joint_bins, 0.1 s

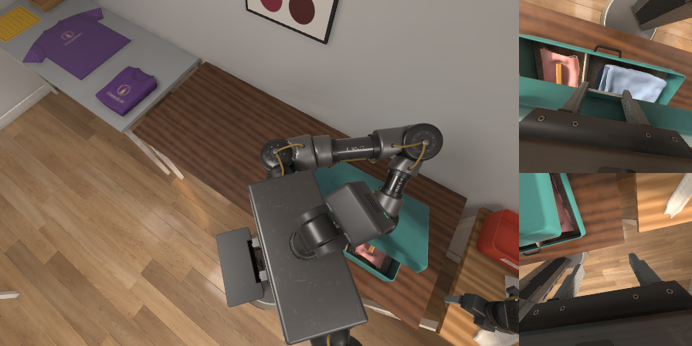R joints 112 34 -122 99 -68 14 111, 545 -293 362, 1 0 -100, 66 -75 1, 81. L joints 102 -7 -118 131 -60 -9 84, 305 42 272, 1 1 -100, -67 74 0, 60. Torso joints 928. Base. Camera -48 -41 1261, 7 39 -92, 97 -24 -3

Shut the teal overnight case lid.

128 128 128 128 128 128 128 189 123 125 126 125 128 124 128 116 128 128 128 128
